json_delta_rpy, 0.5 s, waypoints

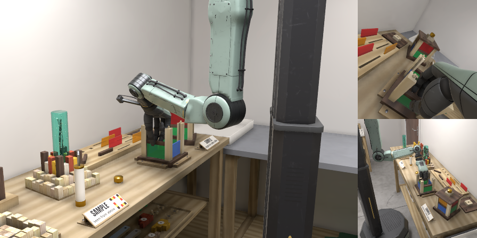R 355 -293 73, -1 -3 -100, -27 -96 4, 19, tips 19 37 149, 31 75 150, 9 75 150, -13 49 74. Base. Camera -4 1083 467, 19 -96 -21, -98 -19 1

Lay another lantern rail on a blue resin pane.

{"arm": {"position": {"x": 0.0, "y": -0.1, "z": 18.5}, "grip": 0.19, "thumb": {"thumb_x": 0.0, "thumb_y": -1.5, "thumb_z": 0.0}, "index": {"index_x": 0.1, "index_y": 2.1, "index_z": 0.0}, "middle": {"middle_x": 0.0, "middle_y": 2.0, "middle_z": 0.0}, "ring": {"ring_x": 0.0, "ring_y": -0.4, "ring_z": 5.4}}, "base": {"forward": -0.2, "left": 0.0, "turn_left": 0.0}}
